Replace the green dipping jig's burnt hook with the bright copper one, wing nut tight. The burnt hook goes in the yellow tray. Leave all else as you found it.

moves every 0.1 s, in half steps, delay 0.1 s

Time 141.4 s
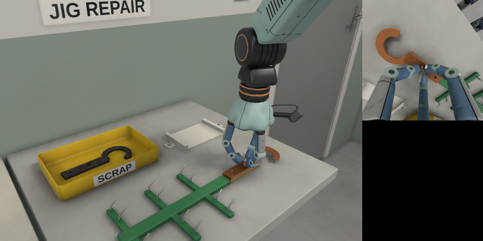C526 R534591391500600500423500436014t500485645i513507645m489510645e552473327

R500500500500604500500
R500500500500604500500
R502498501500602500500
R502498501500604500500t500504498i494498497m506492496
R502500501499604502500t500505498i492498497m506491496
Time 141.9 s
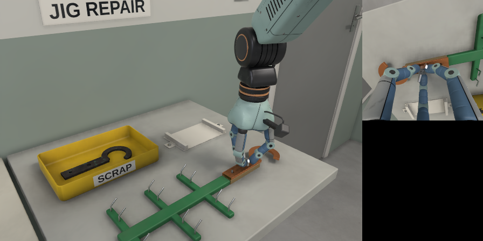C526 R534591391500600500407500536013t500485645i512507645m488509645e552473327

R502500501499602502500t500505497
R502498501500602500500
R500498500500602500500
R501500498500604500500
R501500498500602500500t500505498i495499497m505492496
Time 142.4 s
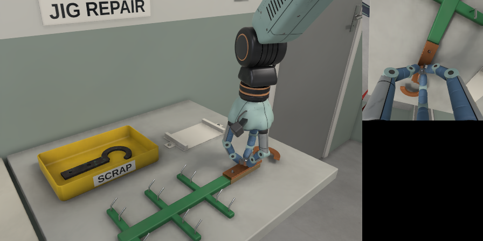C526 R534591391500600500476500597013t500484645i512507645m488508645e552473327

R501498498500604500500t500504499i496500498m504493497
R500498500500602500500t500504498i495499497m505492496
R500500500500602500500t500505498i494498497m506491496
R498500499500602500500i495498498m505492496
R498498499499602502500t500504498i497499499m504493497
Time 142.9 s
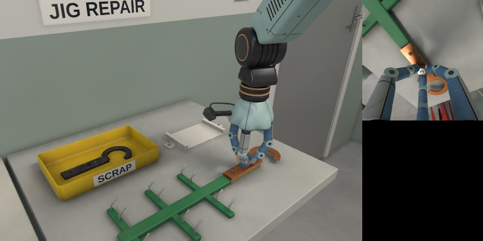C526 R534591391500600500558500581014t500484645i511507645m487508646e552473327

R498498499499604502500t500505498i496498498m505492496
R498500499500604500500i495498497m507491495
R498500499500602500500t500506497i494497497
R498498499500604500500t500507497m508490495
R500498500500604500500
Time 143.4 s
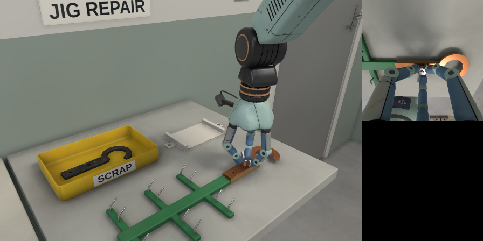C526 R534591391500600500599500489013t500484645i511507645m487508646e552473327

R498498499500604500500
R497498501500602500500i494497497
R499500502500600500500
R500500500500576500500
R500498500500550500500t500504499i497499499m505493497
